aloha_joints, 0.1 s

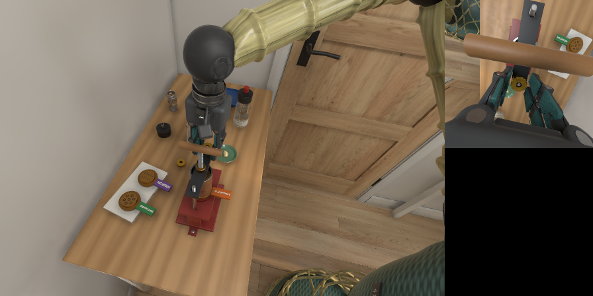R joints 138 28 56 105 129 75 136, 671 -56 212, 0 0 -100, 98 21 0, 34. Torso joints 458. Camera 489 228 628, 28 -56 -78, -85 -52 7
[2.407, 0.497, 0.973, 1.833, 2.253, 1.314, 2.377, 0.30, 0.458]

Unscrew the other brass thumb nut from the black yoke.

[2.476, 0.451, 0.877, 1.832, 2.329, 1.254, 2.793, 0.30, 0.458]
